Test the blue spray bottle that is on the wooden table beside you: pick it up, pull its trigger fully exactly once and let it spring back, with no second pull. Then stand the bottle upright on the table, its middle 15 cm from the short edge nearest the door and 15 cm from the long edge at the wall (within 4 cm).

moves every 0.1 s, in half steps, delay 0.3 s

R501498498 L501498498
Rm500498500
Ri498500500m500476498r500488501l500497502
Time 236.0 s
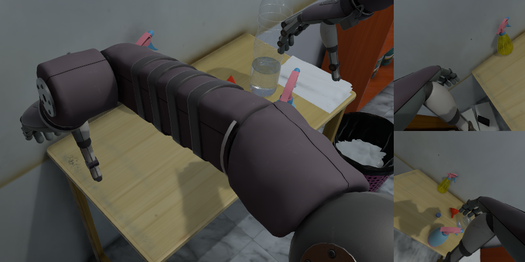C547 R563631422500600500432500573114t515476637i521609641m504609641r487610636l472611618e594551318 L451635363500600500568500427114t515524637i521391641m504391641r487390636l472389618e529564278

Ri496500500m501443479r501451491l498472508
Ri495500500m502433452r502429464l501433494
Ri496500500m502454446r504439438l505424460
Rm502482462r503470450l507453439
Rm501496485r502493475l504487453
Rm500499495r500499492l502502482
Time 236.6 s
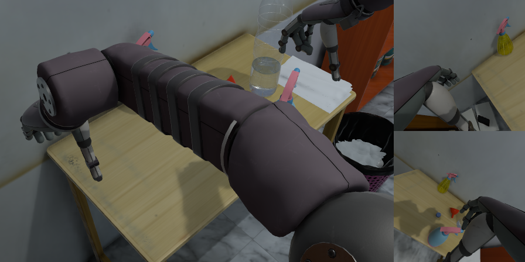C547 R563631422500600500432500573083t515475637i516609641m506539597r490538601l473544612e594551318 L451635363500600500568500427114t515524637i521391641m504391641r487390636l472389618e529564278

Rt500501500i500499500r500501494l501501494 Lt500499500i500501500m500501500r500501500l500501500
R499498496499502502500t500511502i500488500 L506502502502500499500t500496502i500505500m500505500r500505500l500504502
R501496496498504506500t500507502i500492501m500500499r500501497 L516508509503502497500
R502496499496510513500t500521506i500478501m500500496r500500496l500500497 L538520526507504491500t500494502i500505500m500505500r500505500l500505502
R504498499493514523500t500503501i500497500m500500499r500500499l500501500 L562534545511506484500t500494502i500501500m500500501r500504500
